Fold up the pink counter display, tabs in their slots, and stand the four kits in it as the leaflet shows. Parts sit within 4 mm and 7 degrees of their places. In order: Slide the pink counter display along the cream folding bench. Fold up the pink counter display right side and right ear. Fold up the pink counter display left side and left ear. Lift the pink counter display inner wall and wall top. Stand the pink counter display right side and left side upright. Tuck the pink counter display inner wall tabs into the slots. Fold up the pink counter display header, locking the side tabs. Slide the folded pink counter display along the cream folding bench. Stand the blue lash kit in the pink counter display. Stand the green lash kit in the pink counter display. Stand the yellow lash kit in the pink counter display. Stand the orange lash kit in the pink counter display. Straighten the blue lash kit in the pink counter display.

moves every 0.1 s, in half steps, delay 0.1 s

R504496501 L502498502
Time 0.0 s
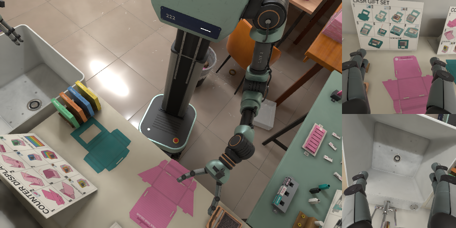C562 R334696442500600500593500463126t500425646i512574647m488574647e410625463 L548694272437544436428498570126t500575645i512426647m488426647e615677383

Rt500498499i500503499m500503499
Rt500490494i500510495m500510495
Rt500481487i500520488m500520488
Rt500476482i500524484m500524484
Rt500481485i500520486m500520486
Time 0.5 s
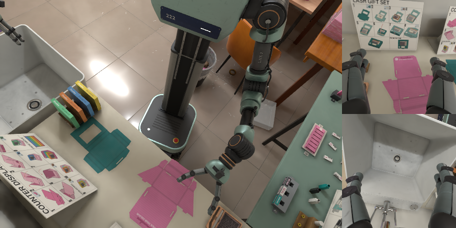C562 R334696442500600500593500463126t500413638i512586640m488586640e410625463 L547694272437544436428498570126t500575645i512426647m488426647e615677383

hold
hold
hold
R507502495498502500500t500501500i500499500m500499500 L498494498500502500500t500499500i500501500m500501500
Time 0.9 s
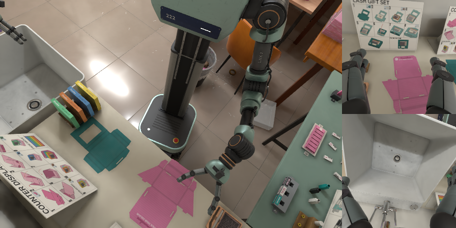C562 R334696442500600500593500463126t500398626i512602629m488602629e410625463 L547694272437544436428498570126t500575645i512426647m488426647e615677383

R525520455495514497500t500509508i500489506m500489506 L473464484495510495500t500491500i500509500m500509500
R544536413492526491500t500512510i500487508m500487508 L444434471492518489500t500488500i500512500m500512500
R550540392490530490500t500512510i500487508m500487508 L431418467492520487500t500489500i500511500m500511500
R553536387490532490500t500513510i500488509m500488509 L432412471491522485500t500495501i500503501m500503501
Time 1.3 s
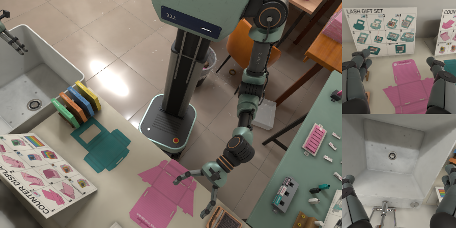C562 R340701429504600495587494451126t500406633i512591635m488591635e411629461 L539685268433545441435504576112t500566646i512436647m488436647e609676377

R556526389490532490500t500512509i500489508m500489508 L438408480491522485500t500502500i500502500m500502500
R560518390490530490500t500513508i500489507m500489507 L443404488489522486500t500501500
R562508392490530490500t500514505i500486505m500486505 L446400495489524486500t500499499
R562502388490530490500t500512503i500487503m500487503 L447396499489524486500t500494500i500503500m500503500
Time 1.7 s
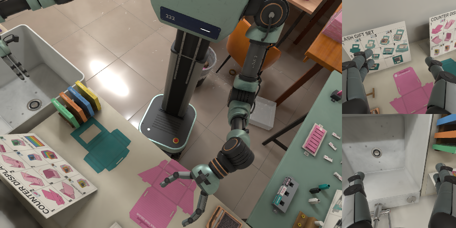C562 R352708403510599487573484433126t500421643i512579644m488579644e414638453 L524665264429549449450517585108t500564646i512439647m488439647e594671362

R562498388490530490500i500490501m500490501 L448394505489522486500t500484501i500511501m500511501
R564492387490530488500t500502500i500487500m500487500 L453396510489522486500t500497500i500502500m500502500
R566482389490530488500i500487500m500487500 L456394516487524484500t500503499i500497499m500497499
R565476393492528487500t500504500i500487500m500487500 L463396523487524484500i500494499m500494499
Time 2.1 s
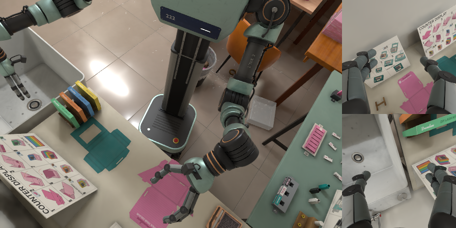C562 R366707378514596477554473420115t500430646i512562646m488562646e417645444 L513642265427553457468529590093t500555647i512445648m488445648e581661350

R567470395492528487500t500511500i500487500m500487500 L469392530487522484500
R568464399490528488500t500512500i500487500m500487500 L473402531489520484500
R570456403490528488500t500511500i500487500m500487500 L486438523492512489500
R571452404492526487500t500509499i500487500m500487500 L497480509
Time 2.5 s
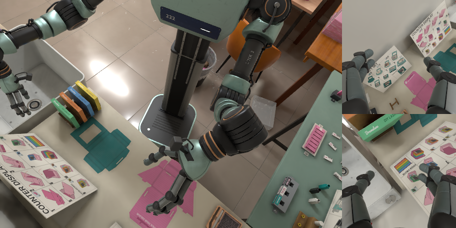C562 R380700354517593468532464413089t500441646i512547646m488547646e422650434 L505621271427558464487540591104t500561645i512440647m488440647e568647342

R573446406491526485500t500509500i500488500m500488500
R573440408491528483500t500510500i500488500m500488500
R572436412491528483500t500511500i500490500m500490500
R571432419491526483500t500511500i500495500m500495500
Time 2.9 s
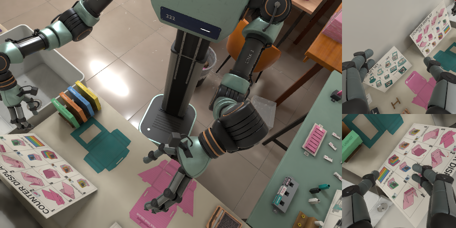C562 R395688333520589458509456411064t500452646i512533646m488533646e428653423 L505620271428559464488541590104t500561645i512440647m488440647e567645341

R574426422489526484500t500510500i500496500m500496500
R575424428489526482500t500512500i500498500m500498500
R576418434490526479500t500505500i500499500m500499500
R575416438490524479500t500506499i500494499m500494499
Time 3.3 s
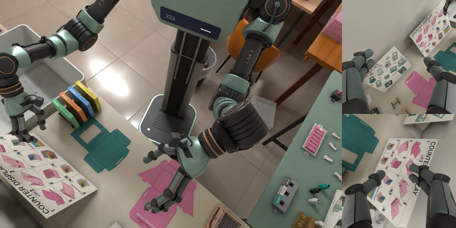C562 R413670313522581446481450416045t500466646i512528646m488528646e436654409 L505620271428559463487541590104t500561645i512440647m488440647e567645342

R577410442490524479500t500503500i500499500m500499500
R578408446490526477500t500505499i500497499m500497499
R577406454490524475500t500513497i500493498m500493498
R576404460490522475500t500501500i500501500m500501500
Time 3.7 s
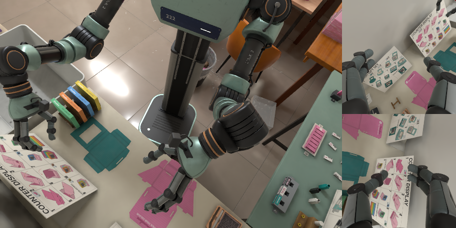C562 R430650301525573436457449425035t500471644i512524645m488524645e444652398 L505620271428559464487541590104t500561645i512440647m488440647e567645342

R575400467491522473500t500499501i500504501m500504501
R576398471491522471500
R575398477491522471500
R572402483491520473500
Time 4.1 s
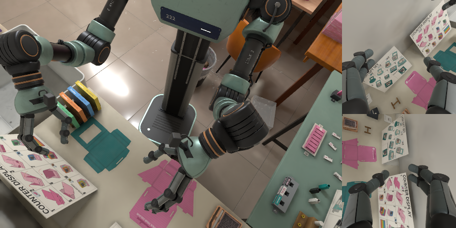C562 R445631294527564428438455436039t500471645i512527646m488527646e450648391 L505620271428559463487541590104t500561645i512440647m488440647e567645342

R546438494493512483500
hold
R500498502
hold
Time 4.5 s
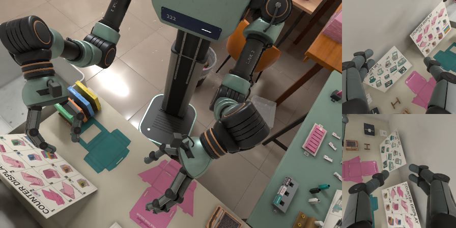C562 R453620292528559424429459443040t500471645i512528646m488528646e456646385 L505620271428559464487541590104t500561645i512440647m488440647e567645342

hold
hold
R505496505 L505496503
L505496505
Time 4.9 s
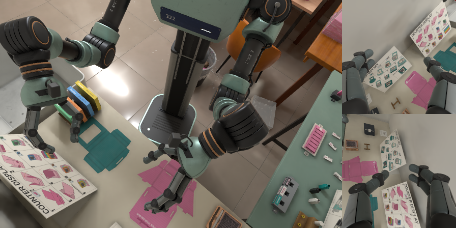C562 R452620292528559424429459442040t500471645i512528646m488528646e456646385 L505620271428559464487541590104t500561645i512440647m488440647e567645342

hold
hold
hold
B498502500
B494509499
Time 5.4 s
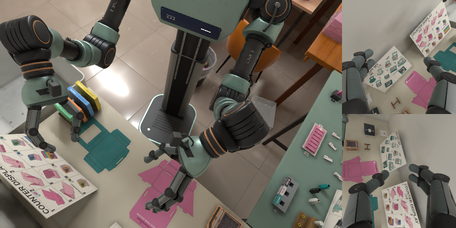C562 R453620292528559424429459442040t500471645i512528646m488528646e456646385 L505620271428559464487541590104t500561645i512440647m488440647e567646342

B487518498
B480528497
B474536497
B469542497
